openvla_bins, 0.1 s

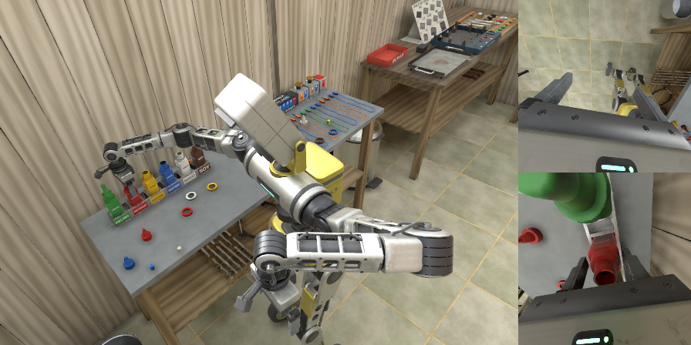R -552 77 1491, 9 75 65, -68 -43 59, 62. L 40 301 774, 9 75 65, -54 -51 67, 110. Base. Camera 1095, -9 -75 -65

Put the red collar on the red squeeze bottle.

127 116 117 129 129 128 145 128 128 128 128 128 128 255 128 128 128
